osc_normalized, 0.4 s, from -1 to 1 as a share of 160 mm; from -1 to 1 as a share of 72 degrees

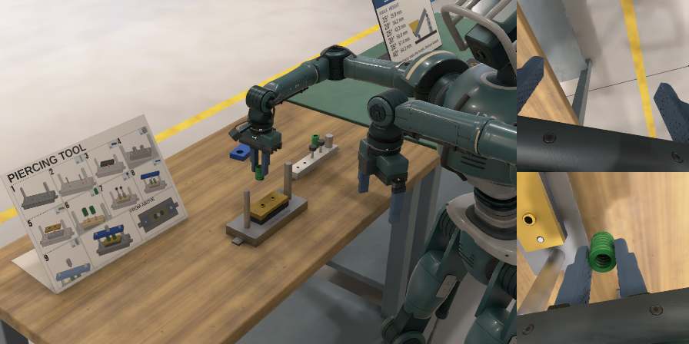R 450 -397 108, 1 0 -100, 49 -87 0, 23. L 400 116 299, 0 0 -100, 0 100 0, 110. Base. Camera 1055 1103 1052, -32 -80 -51, -93 37 0

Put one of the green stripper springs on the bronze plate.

[-0.027, 0.443, 0.045, 0.000, 0.000, 0.000, 0.99, 0.000, 0.000, 0.000, 0.000, 0.000, 0.000, -1.00, 0.000, 0.000, 0.000]
